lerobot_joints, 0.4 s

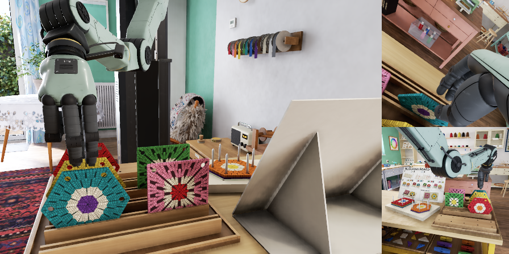R joints 39 39 65 18 -73 -30, 691 -394 165, 0 1 -100, 99 -16 0, 18, tips 19 38 149, 31 75 150, 9 75 150, -13 48 80. Torso joints 701. Camera 1164 -453 304, -85 48 -20, 49 87 2
{"j1.pos": 39.0, "j2.pos": 39.4, "j3.pos": 65.2, "j4.pos": 18.5, "j5.pos": -72.7, "j6.pos": -30.1, "grip.pos": 15, "thumb_x.pos": 18.8, "thumb_y.pos": 38.0, "thumb_z.pos": 148.6, "index_x.pos": 31.0, "index_y.pos": 74.7, "index_z.pos": 150.2, "middle_x.pos": 8.5, "middle_y.pos": 74.8, "middle_z.pos": 149.6, "ring_x.pos": -13.3, "ring_y.pos": 48.4, "ring_z.pos": 79.6, "t1.pos": 700.8}

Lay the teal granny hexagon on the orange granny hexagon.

{"j1.pos": 38.8, "j2.pos": 39.1, "j3.pos": 65.3, "j4.pos": 18.3, "j5.pos": -72.1, "j6.pos": -30.4, "grip.pos": 15, "thumb_x.pos": 19.0, "thumb_y.pos": 38.5, "thumb_z.pos": 148.5, "index_x.pos": 31.0, "index_y.pos": 74.2, "index_z.pos": 150.2, "middle_x.pos": 8.5, "middle_y.pos": 74.4, "middle_z.pos": 149.6, "ring_x.pos": -13.3, "ring_y.pos": 48.5, "ring_z.pos": 79.0, "t1.pos": 700.8}
